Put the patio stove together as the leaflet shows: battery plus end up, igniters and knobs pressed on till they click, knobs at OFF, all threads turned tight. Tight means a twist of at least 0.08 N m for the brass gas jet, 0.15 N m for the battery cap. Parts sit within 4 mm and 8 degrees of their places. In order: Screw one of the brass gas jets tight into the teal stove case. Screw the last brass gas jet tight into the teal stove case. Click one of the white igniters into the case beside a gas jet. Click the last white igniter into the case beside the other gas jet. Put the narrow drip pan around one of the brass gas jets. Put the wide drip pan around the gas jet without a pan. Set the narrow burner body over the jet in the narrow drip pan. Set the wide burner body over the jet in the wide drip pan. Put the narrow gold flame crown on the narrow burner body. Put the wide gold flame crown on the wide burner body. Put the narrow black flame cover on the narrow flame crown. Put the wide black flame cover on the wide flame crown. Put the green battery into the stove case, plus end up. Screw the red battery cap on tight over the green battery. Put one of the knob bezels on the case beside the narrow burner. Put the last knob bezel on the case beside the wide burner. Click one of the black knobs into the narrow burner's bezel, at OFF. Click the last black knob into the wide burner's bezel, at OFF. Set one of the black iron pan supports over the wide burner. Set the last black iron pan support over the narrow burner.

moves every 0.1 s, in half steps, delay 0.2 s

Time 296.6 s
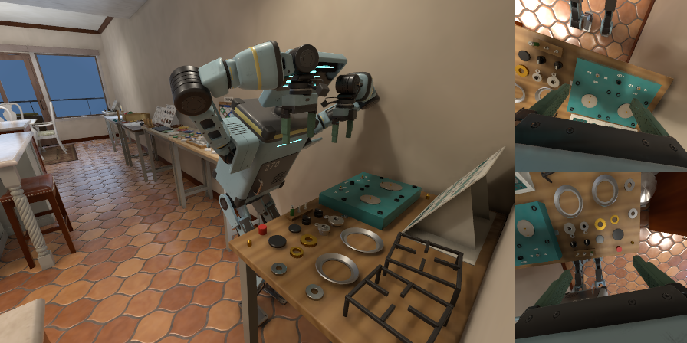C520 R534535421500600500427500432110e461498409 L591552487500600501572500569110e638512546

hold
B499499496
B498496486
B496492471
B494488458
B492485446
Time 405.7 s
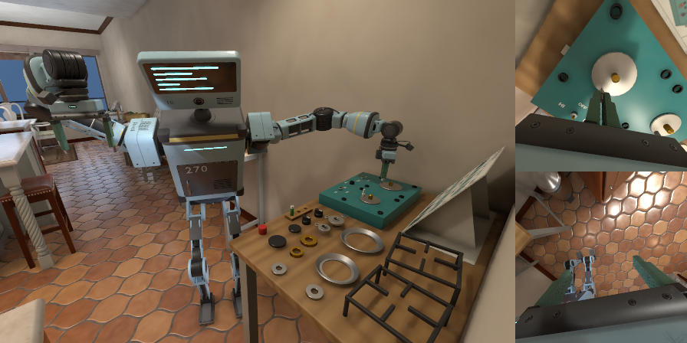C520 R380535413500600500402500481110e323507456 L645598491499600499465499407005e585537540

L500510500
L500506500
hold
L500500500
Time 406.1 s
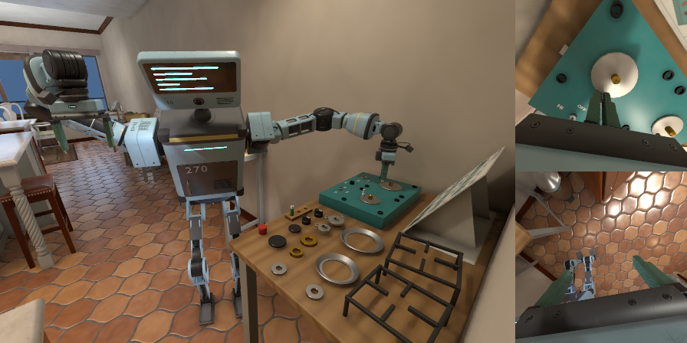C520 R380535413500600500402500481110e323507456 L645600491499600499465498406005e585537539

hold
L500502500
L500508500
L500514500
L500514500
L500518500
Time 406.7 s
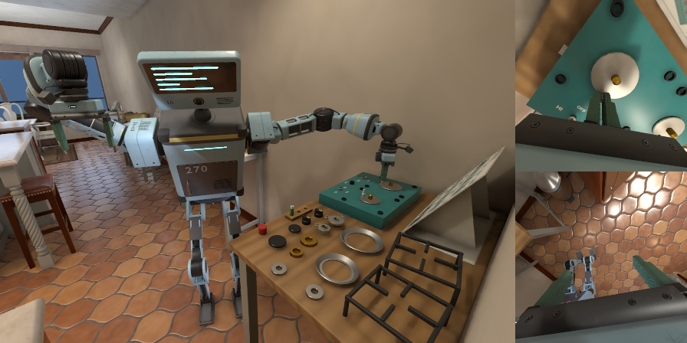C520 R380535413500600500402500481110e323507456 L645601491499600499465499406005e585537539

L500520500
L500516500
L500506500
L500496500
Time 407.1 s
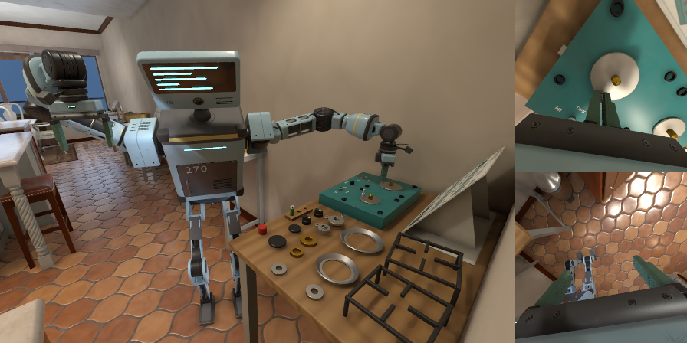C520 R380535413500600500402500481110e323507456 L645601491499600499465498406005e585537539

L500494500
hold
hold
L500496502
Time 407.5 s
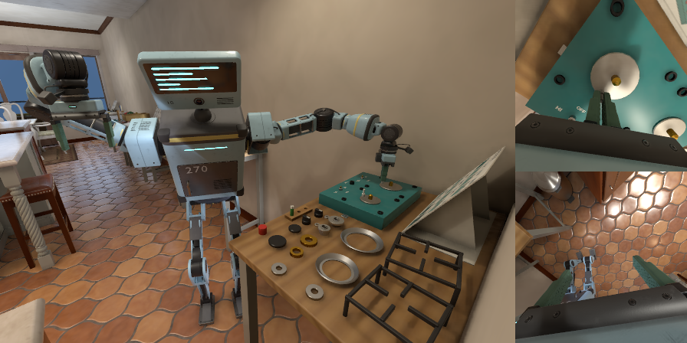C520 R381535413500600500402500481110e323507456 L645601491499600499465499406005e585537539

L500500502500500500510
hold
hold
hold
L500498498
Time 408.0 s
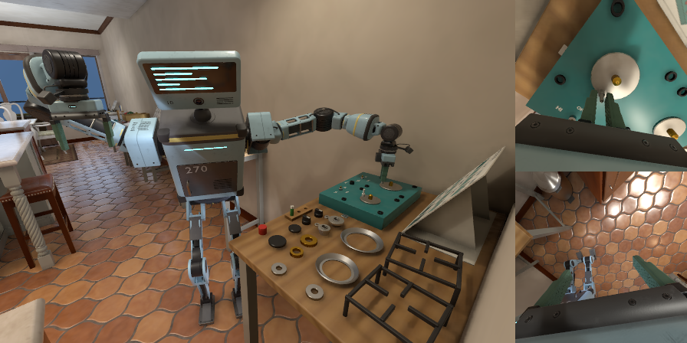C520 R380535413500600500402500481110e323507456 L645601491499600499465499406015e585537539

L500482498
L498464498
L491458488
L480464469
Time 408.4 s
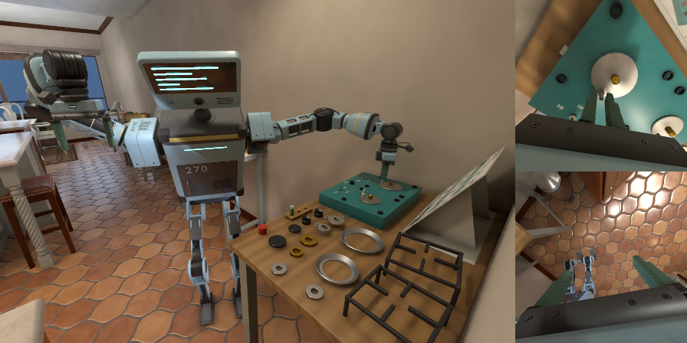C520 R380535413500600500402500481110e323507456 L645599491499600499464499407015e585537539

L467474446
L454482428
L444490411
L439496403
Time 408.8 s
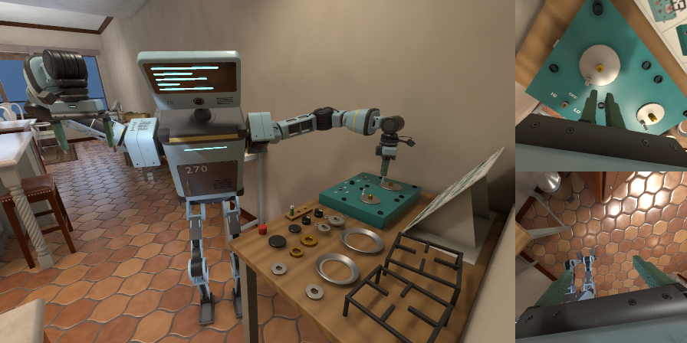C520 R380535413500600500402500481110e323507456 L640592485499600499464499407015e585536538

L437500401
L437500401500500500531
L437502401e510602416
L437502401e501580408
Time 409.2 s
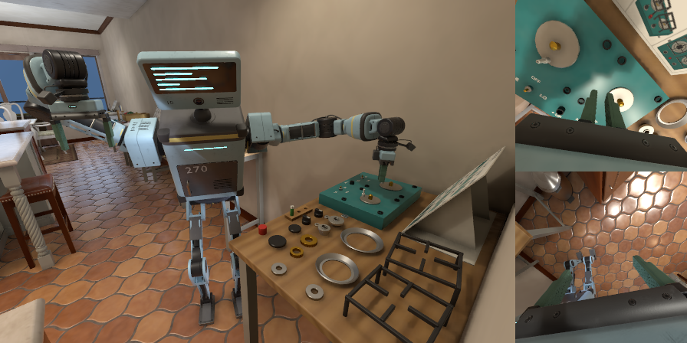C520 R380535413500600500402500481110e323507456 L625590462499600500464499407015e589546530

L435500399e497540410
L435502399500502502500e492516416
L437502401e490500421
L437502401e486492421
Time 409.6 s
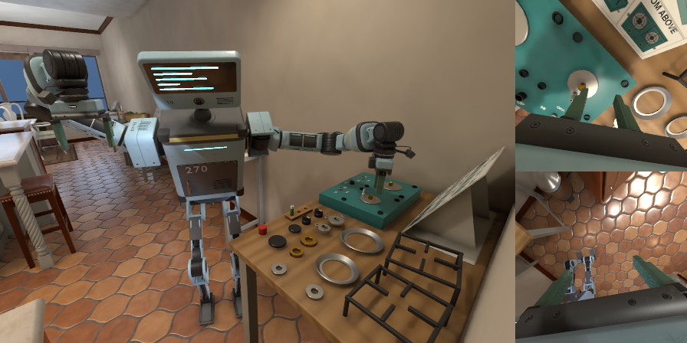C520 R380535413500600500402500481110e323507456 L611590440499600500464499407046e589562511

L437502401e482488419
L437504401e478482417
L437504401e470486416
L439502403e460498412
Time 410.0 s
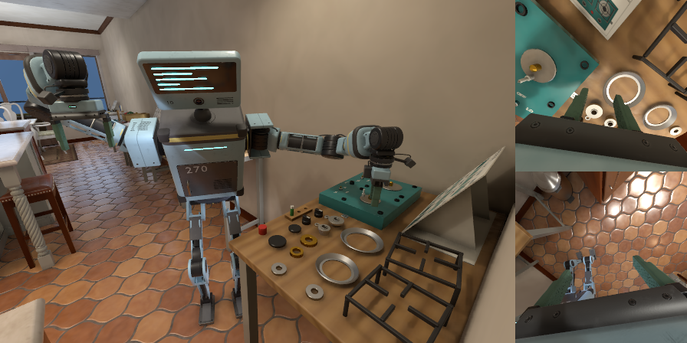C520 R380535413500600500402500481110e323507456 L597590418498600500463499407046e586561493

L442506411e456502414
L448508419e456496426
L455506432
L463508444500502498500
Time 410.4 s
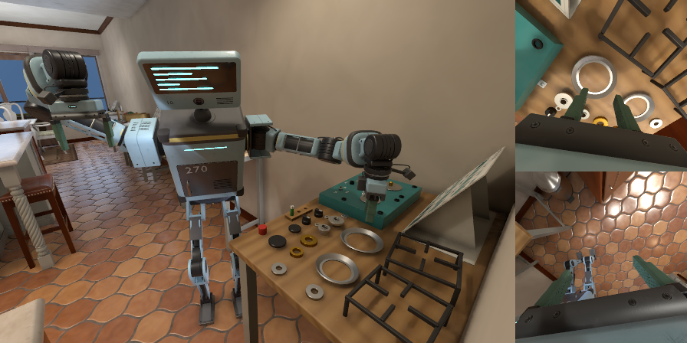C520 R380535413500600500402500481110e323507456 L585591400498600500463499407046e578560474

L474510459
L483510471
L493506486
hold
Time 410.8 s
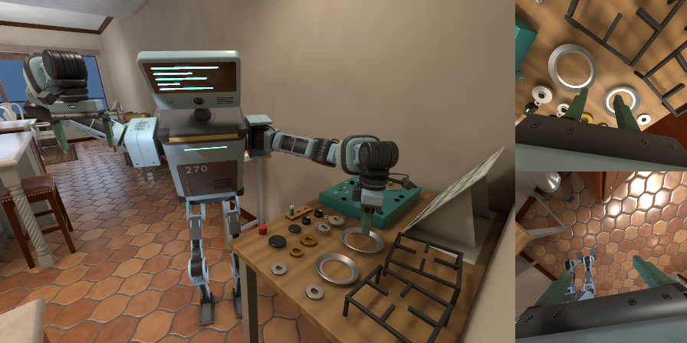C520 R380535413500600500402500481110e323507456 L577593387499600500463500407046e569558462

hold
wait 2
B498501495
B493503481
L498500502 B486506464
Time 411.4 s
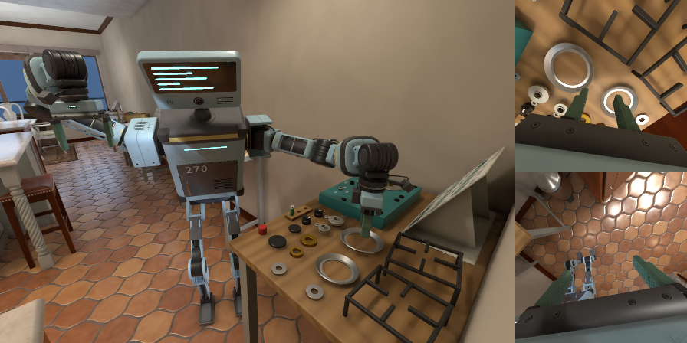C520 R380535413500600500402500481110e323507456 L576593386499600500463499407046e568558460

B482507453
B483506455
B488504468
B495502487
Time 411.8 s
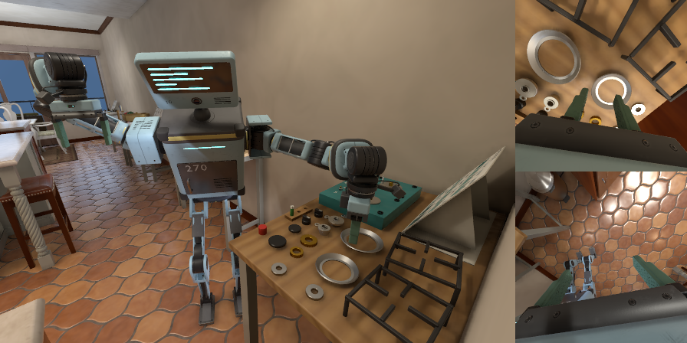C520 R372535424500600500401500490110e318507473 L564594379499600500454499411046e563558454

hold
hold
hold
hold
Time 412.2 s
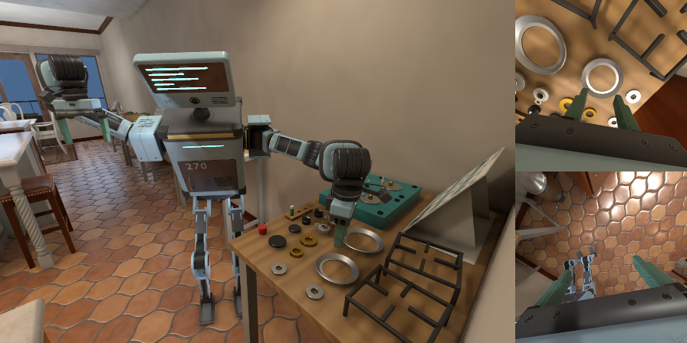C520 R366535432500600500400500496110e316507484 L555593376499600500449499414046e559558451

hold
hold
hold
hold
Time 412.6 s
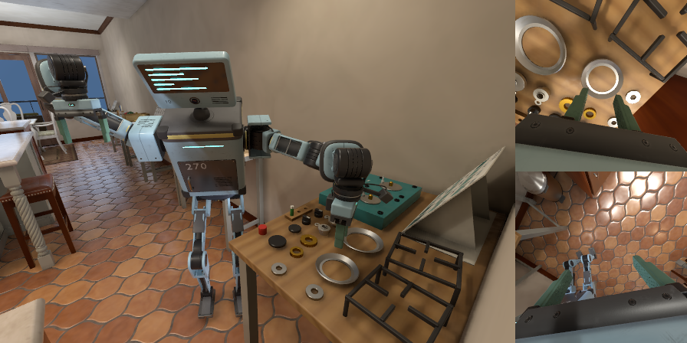C520 R367535432500600500400500496110e316507483 L556593376499600500449499414046e559558451

hold
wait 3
L496516498
L494534498
L496554498500502500500
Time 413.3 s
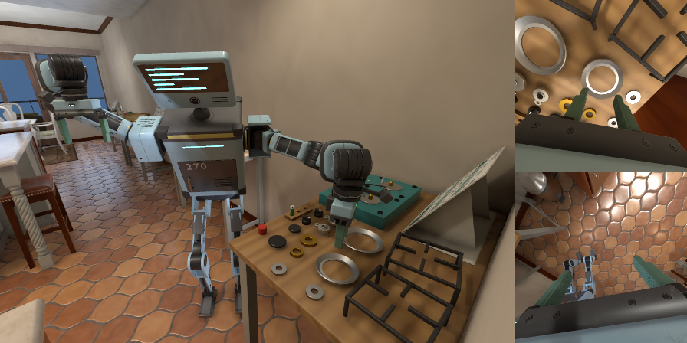C520 R367535432500600500400500496110e316507483 L556594376499600500449499414046e559558451

L500562500
L500560500
L500550500
L500536500
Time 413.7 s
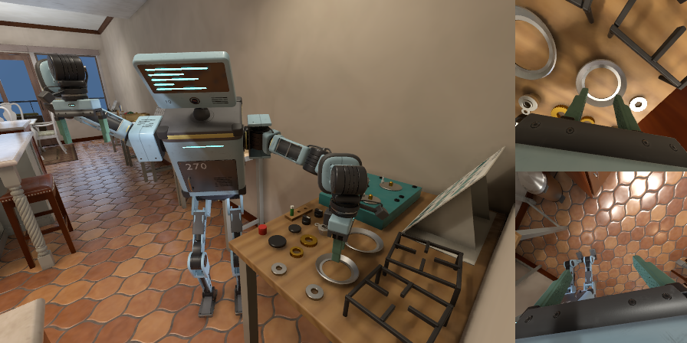C520 R367535432500600500400500496110e316507483 L555606376499600500448499414046e559563452

L500524500
L500512500
L500506500
hold
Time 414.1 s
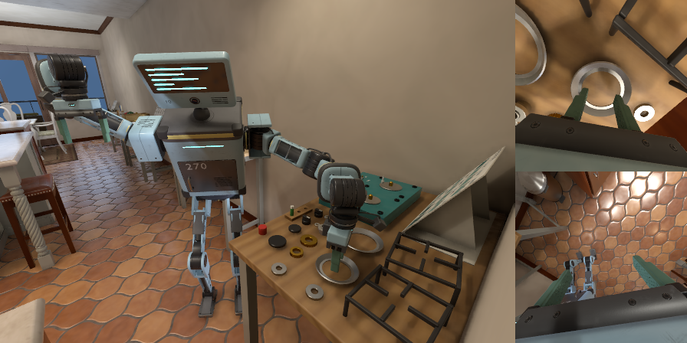C520 R367535432500600500400500496110e316507483 L555613376499600500448499414046e559567452

hold
hold
L500514500
L500526500
L500526500
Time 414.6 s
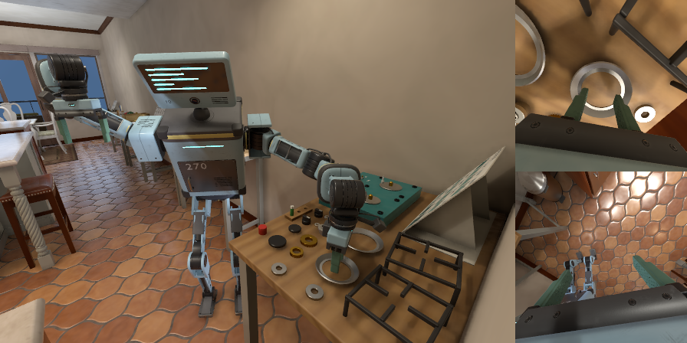C520 R367535432500600500400500496110e316507483 L555613376499600500448499414046e559568452

L500516500
L500508500
L500504500498502500514
hold
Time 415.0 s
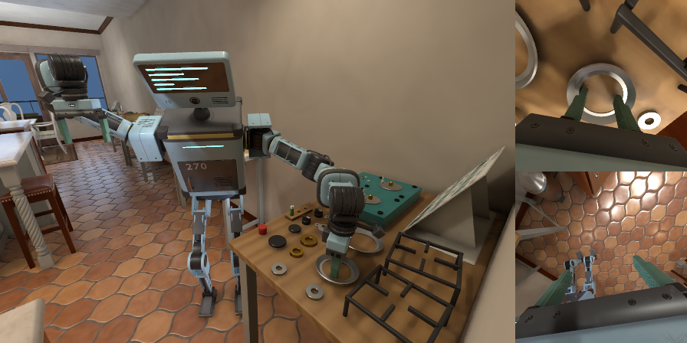C520 R367535432500600500400500496110e316507483 L555618376499600500448499414046e559570453

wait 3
L500500500
hold
hold
L502480500
L504458504
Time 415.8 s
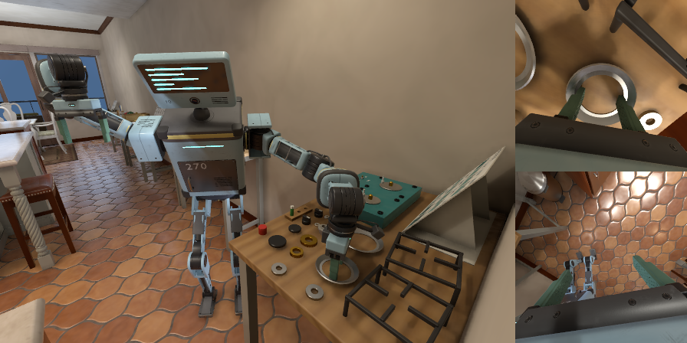C520 R367535432500600500400500496110e316507483 L555618376499600499448499415057e559570453

L511436515
L522428531
L538428550
L551436569e557476555
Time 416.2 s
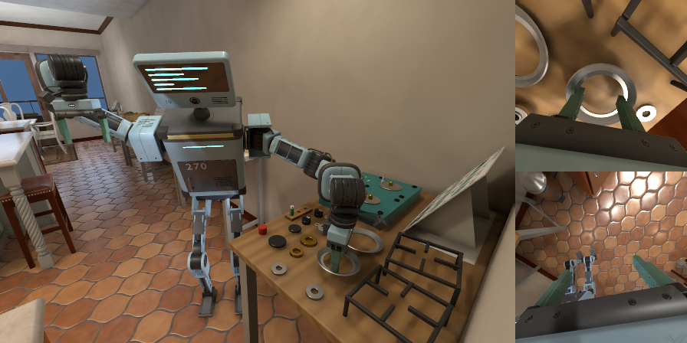C520 R367535432500600500400500496110e316507483 L556610377499600499448499415057e561567454

L560448583e564476571
L564458589
L567470594
L569476594
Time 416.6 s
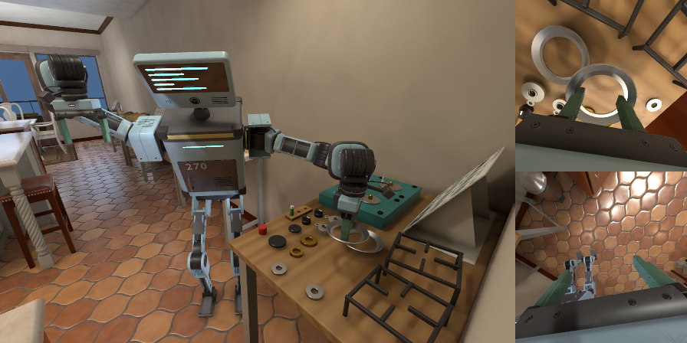C520 R367535432500600500400500496110e316507483 L567596391499600499448499415057e573562466

L569482596
L569486596
L569492596
L569494596
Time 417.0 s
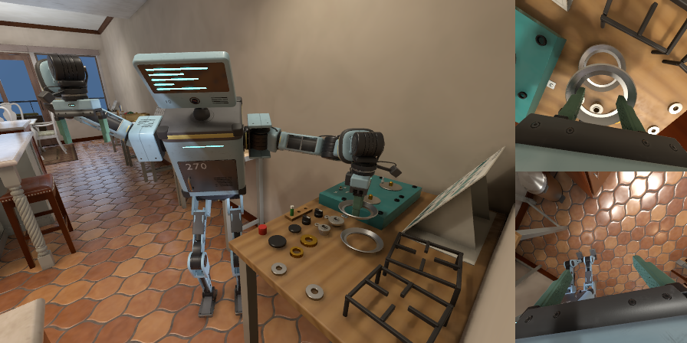C520 R367535432500600500400500496110e316507483 L582591411499600499448499415057e585559486

L571496598
L569498596
L564502589
L558504581
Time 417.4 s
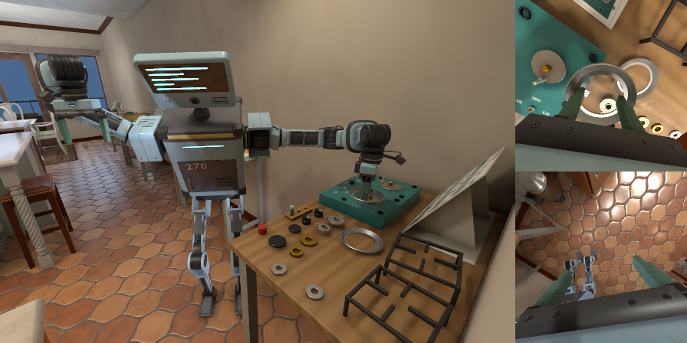C520 R367535432500600500400500496110e316507483 L597590432499600499448499415057e590553507

L549510569
L539516554e494484546
L524528531
L513538515
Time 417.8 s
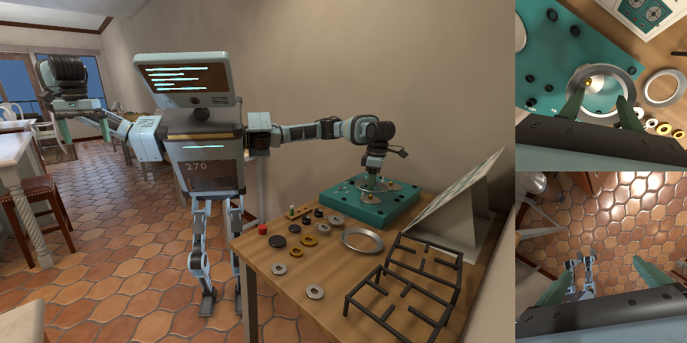C520 R367535432500600500400500496110e316507483 L610591450499600499448498415057e590546524

L504536504
L500526502
L500516500
hold
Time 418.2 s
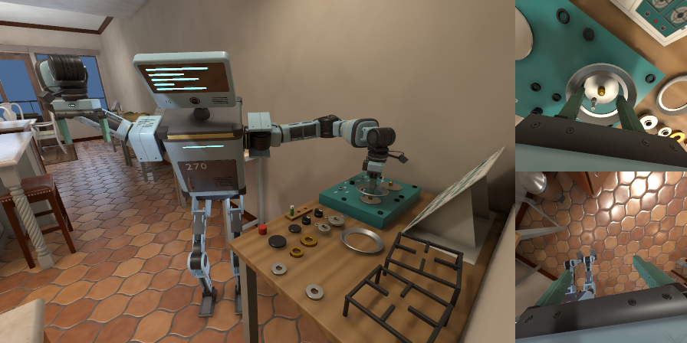C520 R367535432500600500400500496110e316507483 L614598454498600499448498415057e589545528

hold
hold
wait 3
L498512500
L498522500
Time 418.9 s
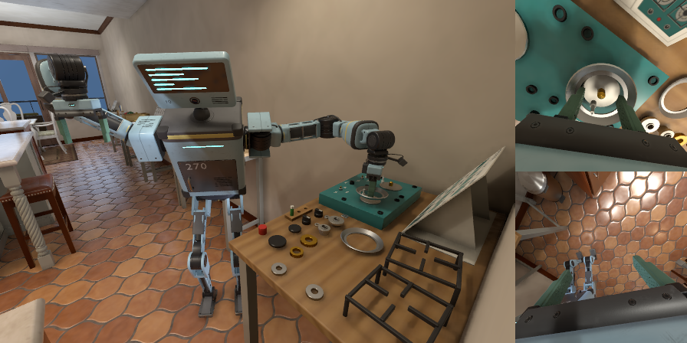C520 R367535432500600500400500496110e316507483 L614600454499600499448499415057e589545528

L498522502
L500516500
L500510500
L500504500
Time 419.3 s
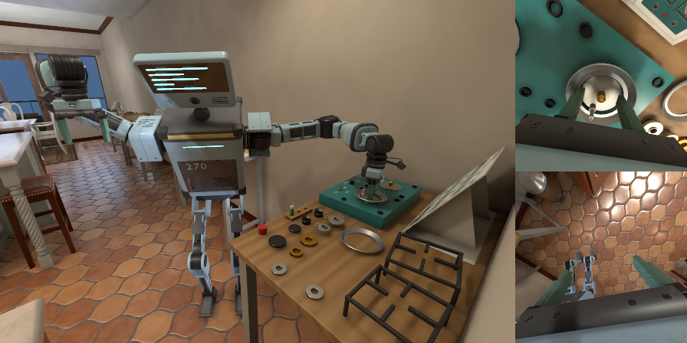C520 R367535432500600500400500496110e316507483 L613604454498600499448499415057e589545528

hold
hold
L500500500500500500490
hold
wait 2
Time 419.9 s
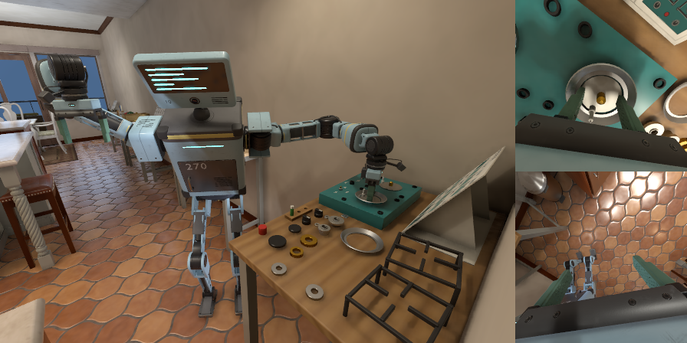C520 R367535432500600500400500496110e316507483 L613605454499600499448498415057e589545528

L500490500
L500472500
L496460494
L491460486
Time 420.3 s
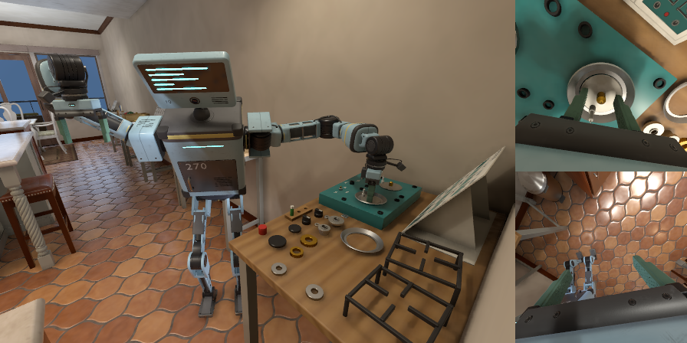C520 R367535432500600500400500496110e316507483 L613604454499600499448499415047e589545528

L480470465
L469480442
L458492424
L450500411
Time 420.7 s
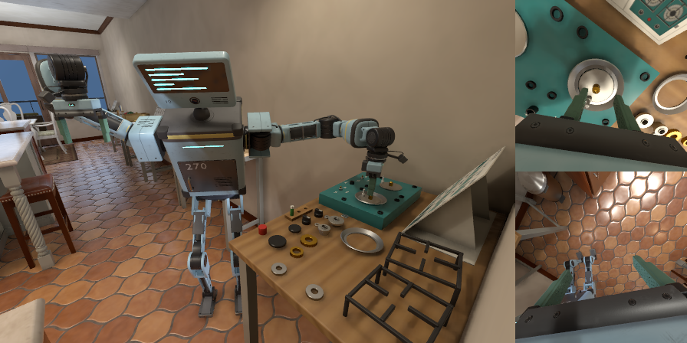C520 R367535432500600500400500496110e316507483 L611596451499600499448498415047e590546525

L445506405500500500513
L445510403
L447518405e485532405
L449526407
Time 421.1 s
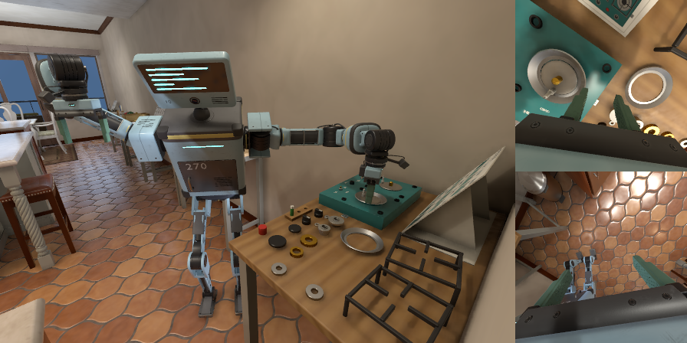C520 R367535432500600500400500496110e316507483 L600595432499600499448499415051e590554508

L454536420
L463546436
L474550457
L485548473
